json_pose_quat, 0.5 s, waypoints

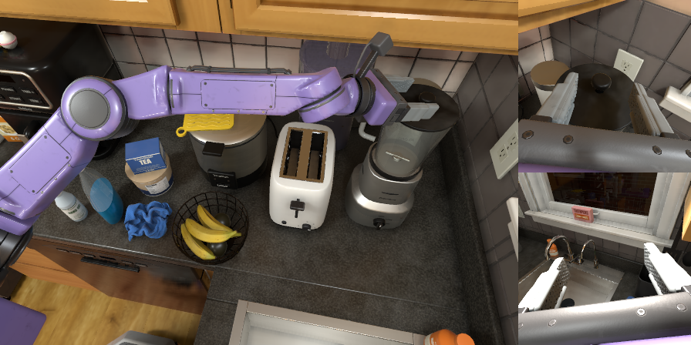R 501 -377 512, 87 45 -20, 48 -86 16, 94. L 749 610 410, 84 45 -31, 47 -88 0, 65. Camera 568 117 815, -14 56 -81, 98 19 -4
{"right": {"position": [0.501, -0.377, 0.512], "rotation": [0.097, -0.736, -0.242, -0.625], "gripper": 0.094}, "left": {"position": [0.749, 0.610, 0.410], "rotation": [0.145, -0.784, -0.197, -0.571], "gripper": 0.065}}

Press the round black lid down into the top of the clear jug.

{"right": {"position": [0.500, -0.377, 0.512]}, "left": {"position": [0.679, 0.563, 0.439], "rotation": [0.145, -0.784, -0.198, -0.570]}}
